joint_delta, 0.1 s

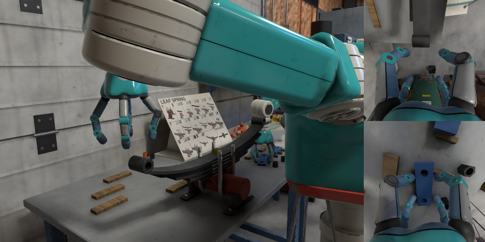R joints 55 83 -78 131 -111 75 101, 310 -368 20, -1 -13 -99, -81 58 -6, 56, tips 0 -34 123, 35 0 123, 0 35 123, -35 0 123. L joints 72 89 -50 117 -73 99 -93, 376 367 263, -1 -1 -100, -78 -63 1, 77, tips 0 45 123, 45 0 123, 0 -45 123, -45 0 123. Torso joints 429. Base. Camera 18 755 381, 51 -84 -17, -86 -52 -3

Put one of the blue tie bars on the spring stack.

R500500500500500500500492t500505500i495500500m500495500r505500500 L500500500500500500500499t500500500i500500500m500500500r500500500
